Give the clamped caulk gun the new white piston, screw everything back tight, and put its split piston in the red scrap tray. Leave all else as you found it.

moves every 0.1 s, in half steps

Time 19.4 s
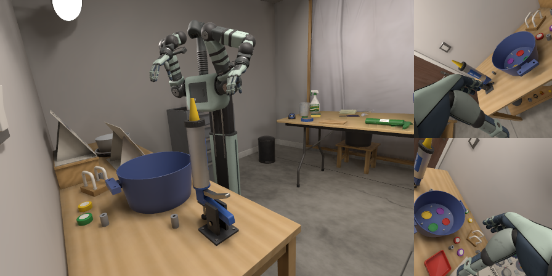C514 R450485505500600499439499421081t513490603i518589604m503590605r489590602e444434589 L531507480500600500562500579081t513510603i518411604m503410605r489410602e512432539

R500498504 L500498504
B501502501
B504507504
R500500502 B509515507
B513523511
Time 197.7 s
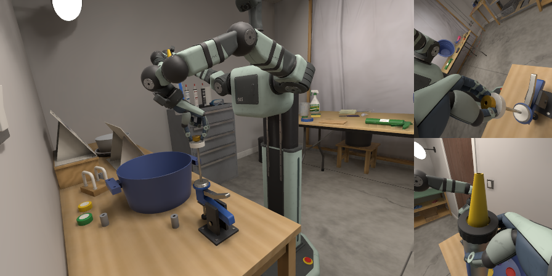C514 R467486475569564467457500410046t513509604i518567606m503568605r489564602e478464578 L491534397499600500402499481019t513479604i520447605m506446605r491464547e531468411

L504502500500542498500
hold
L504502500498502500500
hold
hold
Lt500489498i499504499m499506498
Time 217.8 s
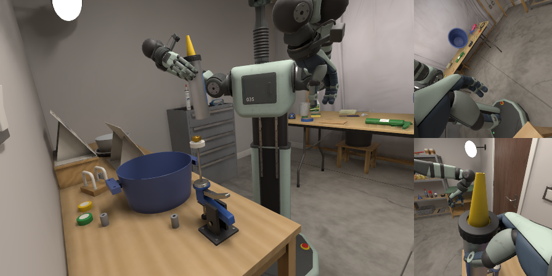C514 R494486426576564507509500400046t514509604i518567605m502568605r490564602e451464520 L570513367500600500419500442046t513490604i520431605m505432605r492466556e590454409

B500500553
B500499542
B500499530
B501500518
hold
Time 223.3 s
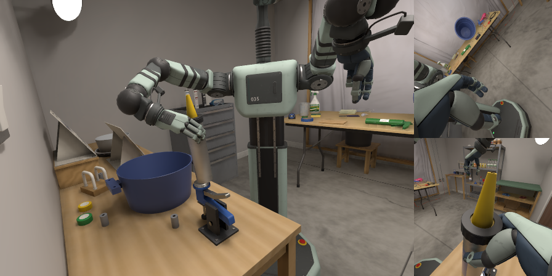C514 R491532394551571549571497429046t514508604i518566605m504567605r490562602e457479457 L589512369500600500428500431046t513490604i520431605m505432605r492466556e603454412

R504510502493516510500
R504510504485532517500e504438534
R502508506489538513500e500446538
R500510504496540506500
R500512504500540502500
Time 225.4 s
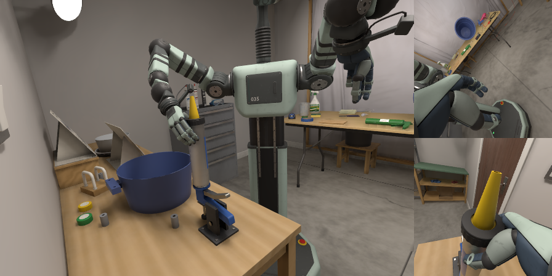C514 R491533395558581490484499401046t513506604i518565605m504566605r490562602e456456482 L589512369500600500428500431046t513490604i520431605m505432605r492466556e603455412

R502506504502590502500t501525497i499491499r500498500
R504506506504590502500e560452460
R504506504504582504500e567458440
R506506504502570504500e578466421
R506506502502566502500e611464405
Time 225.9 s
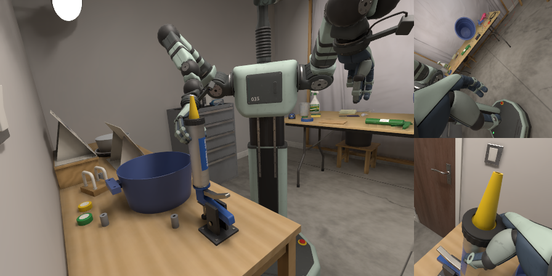C514 R491533396536581453421499438046t513508604i518566605m504567605r490562602e470445474 L589512369500600500428500431046t513490604i520431605m505432605r492466556e603455412

R506506502502568502500i499489498m500492498r500497499
R506504500502568502500
R508504500502574502500
R508504500502582502500
R508504498502590502500
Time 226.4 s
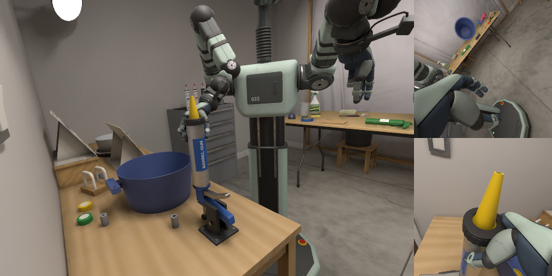C514 R491533396500581441400499499046t514508604i518566605m504567605r489562602e507441454 L590512369500600500428500431046t513490604i520431605m505432605r492466556e603455412

R510502497502592500500
R510502497500572500500
R506504498500538500500
Rt499522496i499487498
hold
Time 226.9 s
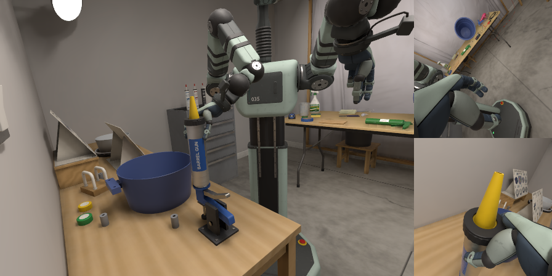C514 R491533396471581449412499547046t514509604i518567605m503568605r489563602e519447446 L590513368500600500428500431046t513490604i520431605m505432605r492466556e603454412

hold
Rt499511499i500493499m500495499r500498500
Rt500500501i501500500m500499500r500499500
Rt500499500i500501500m500501500r500501500
hold
Rt500500499i499500500m500501500r500501500
Rt500499500i500501500m500501500r500501500
Rt500495500i500505500m500505500r500506500
R502502500t499492500i500509500m500509500r501513500
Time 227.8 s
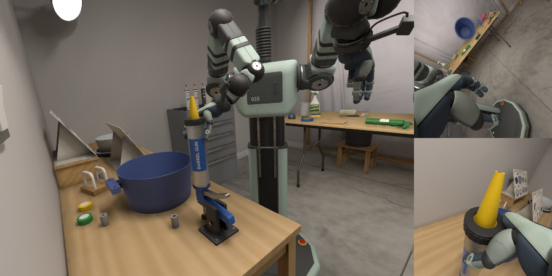C514 R492534396471581449412499547053t514506604i518571605m503571605r489566602e520448446 L590513368500600500428500431046t513490604i520431605m505432605r492466556e603454412

Rt499488500i500513500m500510500r501516500
Rt499489499i500515499m500510500r500514500
Rt500494500i500513498m500507500r500509500
Rt500497500
hold
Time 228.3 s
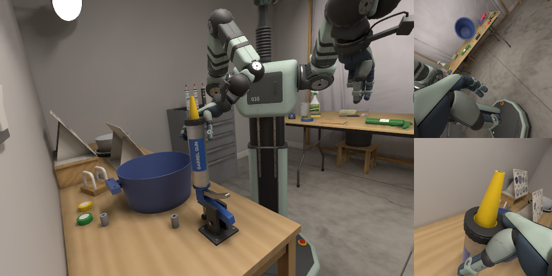C514 R492534396472581449412499547081t512492604i518592603m503585605r490585602e520448446 L590513368500600500428500431046t513490604i520431605m505432605r492466556e603454412

Ri500499500
R498496502492480502500t501501500i500498501
R498486502476446505500i500497501
R496480502470424506500t500502500i500497501
R494480506486422501500i500496501
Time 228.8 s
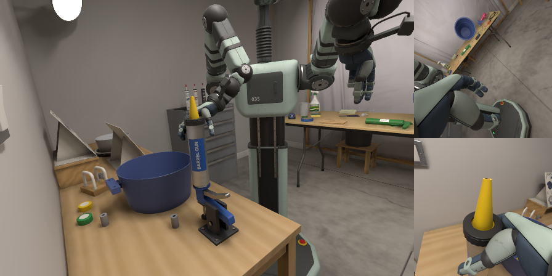C514 R492531395494571430400500508081t513493604i518588604m503585605r490585602e515442452 L590513368500600500428500431046t513490604i520431605m505432605r492466556e603454412

R494482504504426500500i500497501
R492484500512428499500i500498501
R492486498512432501500
R494486500510436503500
R498486500508436506500
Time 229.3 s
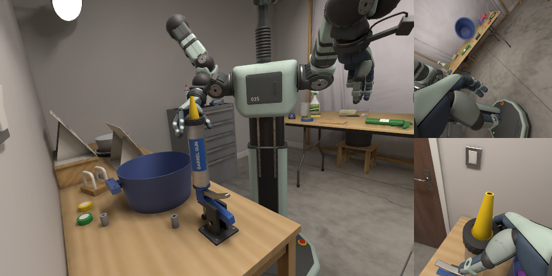C514 R491527395533578446414501448079t513494604i518586605m503585605r490585602e479440472 L589513368500600500428500431046t513490604i520431605m505432605r492466556e603454412

R498484498508432508500
R498482496509428510500
R500482496509420510500
R500480494507410514500
R500478494505400516500
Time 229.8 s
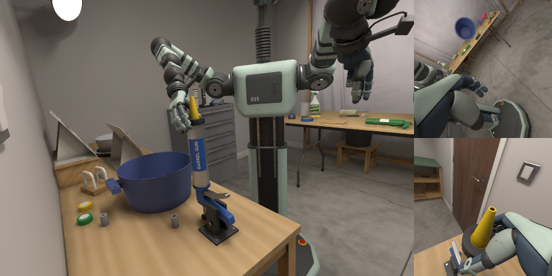C514 R491523395551585485471500404079t513494604i518585605m503585605r490585602e457453489 L589512368500600500428500431046t513490604i520431605m505432605r492466556e603454412

R502486494501394510500
R504494496500392504500
R504498496500394500500
R508498496500394500500
R508500498500394500500
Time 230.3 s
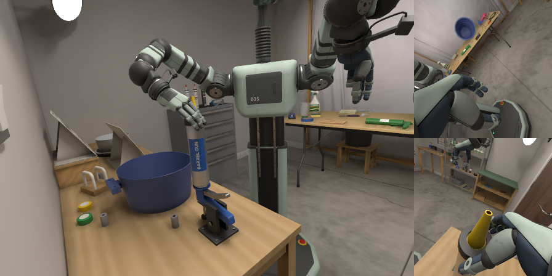C514 R491522394538587532564500423079t513494604i518585605m503585605r490585602e459459471 L589513368500600500428500431046t513490604i520431605m505432605r492466556e603454412

R510498499500400498500
R508498504502432498500
hold
R500496506500496500500
hold
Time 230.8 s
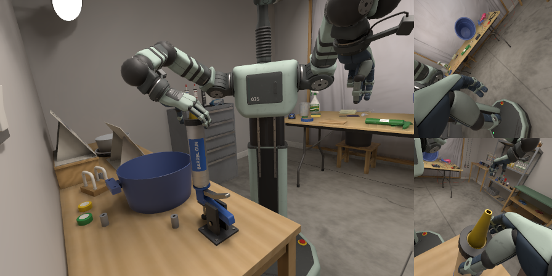C514 R491522395523587544589500454079t513494604i518585605m503585605r490585602e465465456 L589512368500600500428500431046t513490604i520431605m505432605r492466556e603454412

hold
hold
hold
R504500500
R502500502
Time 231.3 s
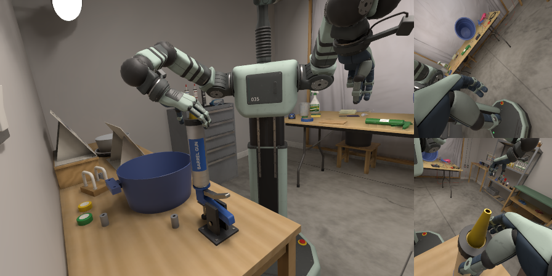C514 R491522394523587544589500454079t513494604i518585605m503585605r490585602e465466455 L589513368500600500428500431046t513490604i520431605m505432605r492466556e603454412

R502500502
hold
hold
Rt500504501i500501500m500498500r500499500
Rt500507501i500497500m500495500r500495500
Ri500497500m500495500
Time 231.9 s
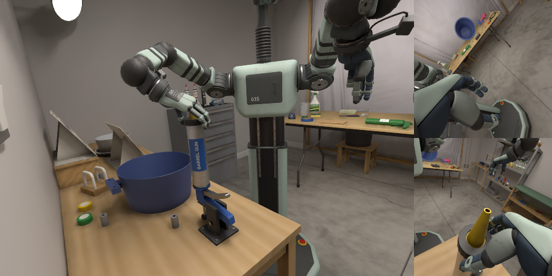C514 R491522394523587544589500454071t513498605i517582606m503582605r490582602e465466455 L589513368500600500428500431046t513490604i520431605m505432605r492466556e603454412

Rt500504500i500498500m500495500r500495500
Rt500503500i500502499m500495500r500495500
Rt500503499i500503498m500495500r500495500
Rt500499500i500507498m500495500r500495500
Ri500508498m500495500r500495500
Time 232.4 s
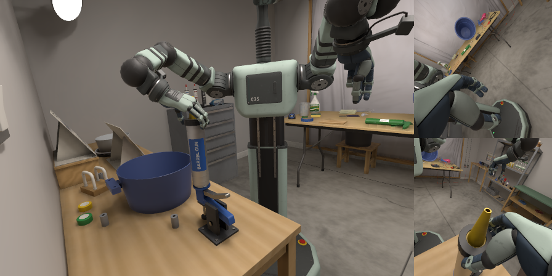C514 R491522394523587544589500454065t512500604i517581607m503574605r490575602e465466455 L589513368500600500428500431046t513490604i520431605m505432605r492466556e603454412

Rm500495500r500495500
Rm500495500r500495500
Rm500495500r500495500
Rt500499500m500495500r500495500
Rt500509501i500496502m500498500r500504500
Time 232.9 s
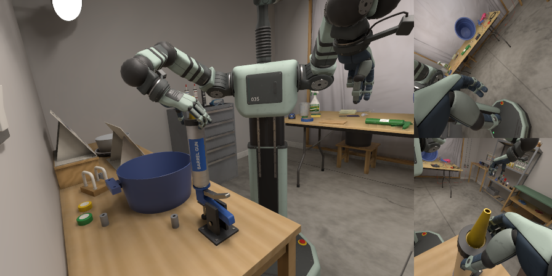C514 R491522394523587544589500454066t512499605i517587605m503569605r490567602e465466455 L589513368500600500428500431046t513490604i520431605m505432605r492466556e603454412

Rt501520500i500489503m500495499
R500498504500504500500t502531497i500484503m500492498
R500498508500538500500t502528497i500487502
R501498510500578502500i500491501m501488498r500499500
R503498512500598502500t502526496i500493500m501486497
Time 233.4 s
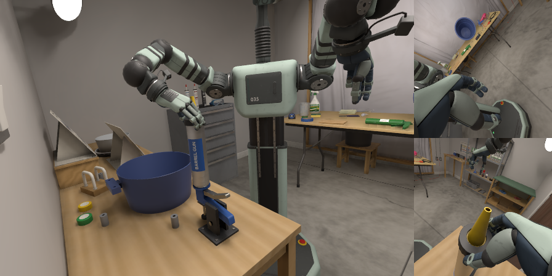C514 R490522395537587533566501425054t512505605i517574608m503570605r490572602e461461464 L589513368500600500428500431046t513490604i520431605m505432605r492466556e603454412

R505498510498602502500e464474606
R506498508498604502500e474482598
R508498506500606500500t505527497i500495500
R510498503500604500500
R512500503500602502500
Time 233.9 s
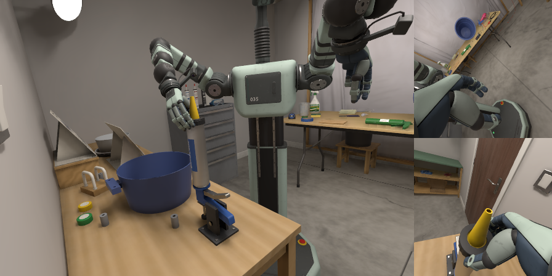C514 R490522396549587490477501403054t510504605i517572608m503569605r490572602e456454488 L589512369500600500428500431046t513490604i520431605m505432605r492466556e603454412

R514500501498598502500e547448487
R514500499498594502500t506528497m501488498e554454457
R514498497498590502500e564464424
R514498495498592504500e592462401
R514498493496594504500e632458390
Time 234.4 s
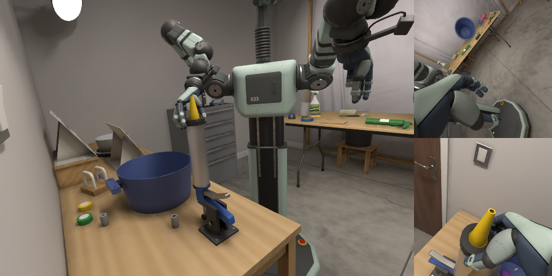C514 R491522396524587458411502454053t510505605i517574607m502569606r490572602e473442476 L589512369500600500428500431046t513490604i520431605m505432605r492466556e603455412

R514496491496596504500e652470395
R513496489496602504500t507526497i499494501e665488404
R513496487496606504500e670506420
R511496487498604506500e660526433
R507496488498600506500t508524497i500491500e632548434
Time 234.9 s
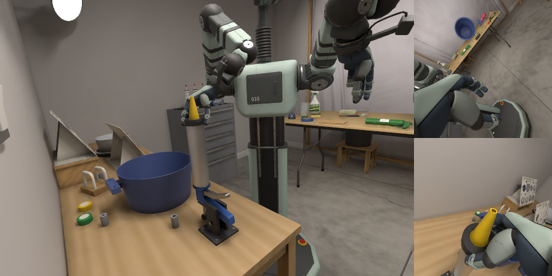C514 R492523396479588457410500544054t510507605i516577607m502571606r490572602e512440454 L590512369500600500428500431046t513490604i520431605m505432605r492466556e603455412

R507494486498588506500e584568431
R505494488498552504500i501489500m502485496e537552452
Rt503524497i501490501m502487497
hold
hold
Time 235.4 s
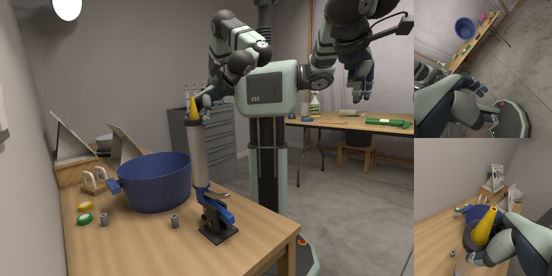C514 R493523396466587465428501570053t511511605i516579606m501573606r490572602e522449445 L590512369500600500428500431046t513490604i520431605m505432605r492466556e603454412

Rt503515498i501491501m502490498
Rt501504500i500497501m501497500
Rt500499500i500499500m500499500
Ri500499500m500499500r500501500
Rt501499500i500499500m501499500r500502500
Rt501499500i501500500m501499500r500502500
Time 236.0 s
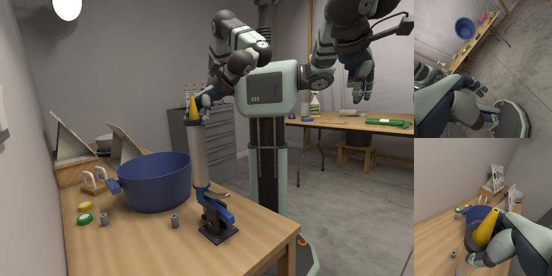C514 R492522395466587465428500570058t510509605i515581606m500577606r489573602e522449445 L589513368500600500428500431046t513490604i520431605m505432605r492466556e603454412

Rt501496500i501502500m501501500r500504500
Rt501491499i501505499m502505499r500508500
Rt501486500i502506499m502509499r500509500
R500498502t501488500i502505498m503509499r500507500
Rm503505499r500505500
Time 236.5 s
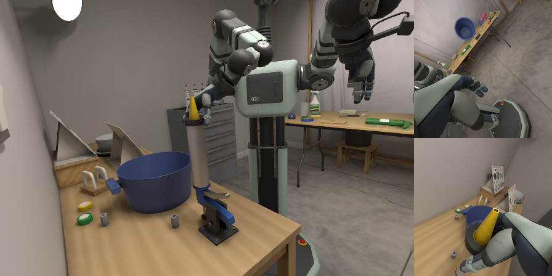C514 R493522394465587465428500570080t511495605i517588604m502586605r489583602e523449445 L590513368500600500428500431046t513490604i520431605m505432605r492466556e603454412

Rt501498500i500501500m502500500
R498500504500492500500m500498500
R494498504500456500500i500502499e482462537
R492498506500420498500i500501500
R493498510500404498500m500499500
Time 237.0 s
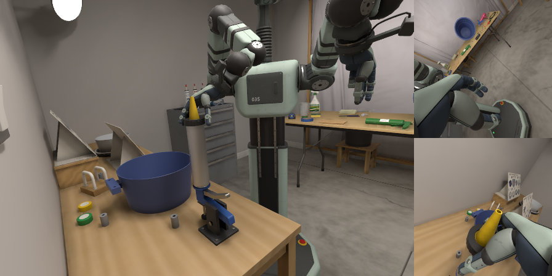C514 R492522394477587456410499544081t512493604i518589604m503586605r489585602e518441453 L590513368500600500428500431046t513490604i520431605m505432605r492466556e603454412

R492500508500400498500e402456570
R490502505500398496500e378472571
R492502500500398496500e356492578
R492500498498404498500
R494498500498410498500
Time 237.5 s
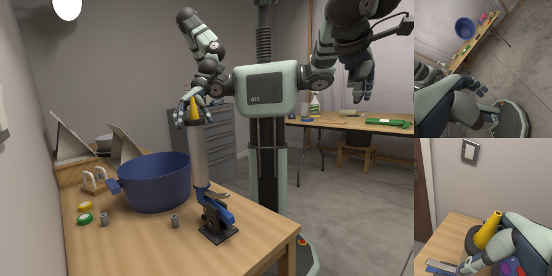C514 R492522395523587456411501455081t512493604i518590604m503585605r489585602e485436474 L589513368500600500428500431046t513490604i520431605m505432605r492466556e603455412

R494496500498414498500
R494496498498414500500i500499500
R494498496500414500500i500498501
R498500494500404500500i500498501
R500500494500400500500i500497501
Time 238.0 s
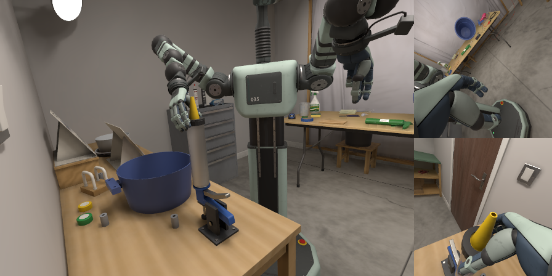C514 R491522395548587486472500404081t512493604i518588605m503585605r489585602e457454488 L589512369500600500428500431046t513490604i520431605m505432605r492466556e603454412

R500498496500396500500
R502498498500398498500
R504498500500398498500
R506498500500398500500
R508498502500396500500
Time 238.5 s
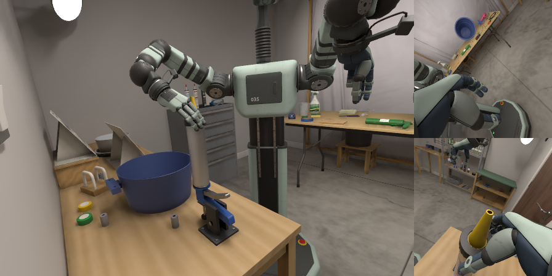C514 R491522395539587531562500422080t512493604i518585605m503585605r489585602e459460469 L589513368500600500428500431046t513490604i520431605m505432605r492466556e603454412

R510498501500410498500
R506498504500450498500
hold
R500496508500498500500
hold
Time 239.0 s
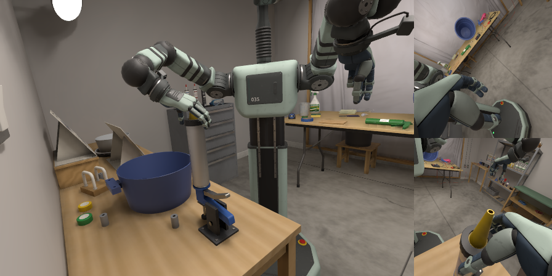C514 R491522395523587544589499455080t512493604i518586605m503585605r489585602e465465456 L589513368500600500428500431046t513490604i520431605m505432605r492466556e603454412

hold
Rt500503500i500498500m500497500r500499500
Rt500505500i500495500m500495500r500496500
Rt500505500i500495500m500495500
Rt500504500i500496500m500495500r500496500
